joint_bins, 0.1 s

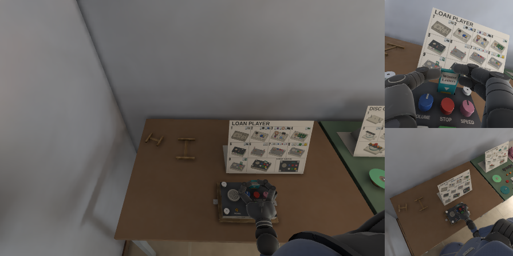R joints -26 46 -47 120 75 -8 99, 451 -398 115, 95 -30 -12, -27 -94 22, 29, tips 0 -27 160, 15 17 157, -15 32 162. Torso joints 909. Base. Camera 128 -26 924, 66 -15 -74, -23 -97 0

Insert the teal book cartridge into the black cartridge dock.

125 127 132 127 124 129 132 24 128 128 128 128 128 128 128 128 128 128 128 128 128
